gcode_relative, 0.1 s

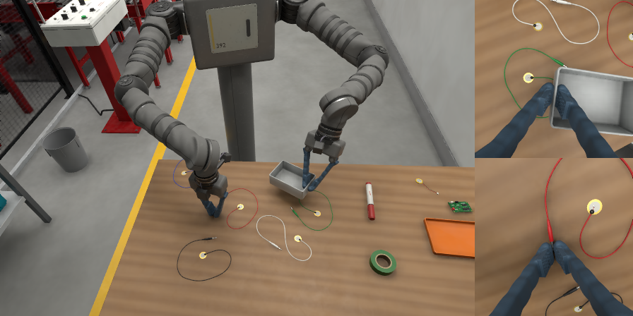R 659 -153 19, 0 0 -100, 50 87 0, 2. L 660 140 76, 29 -31 -91, -73 -68 0, 2. Camera 1203 -96 806, -69 4 -72, 13 99 -7

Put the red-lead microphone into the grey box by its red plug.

T1 G91 G1 X0.0 Y0.1 Z2.0 A0.0 B0.0 C0.0 S0.7
T2 G91 G1 X0.0 Y0.0 Z0.0 A0.0 B0.0 C0.0 S0.0
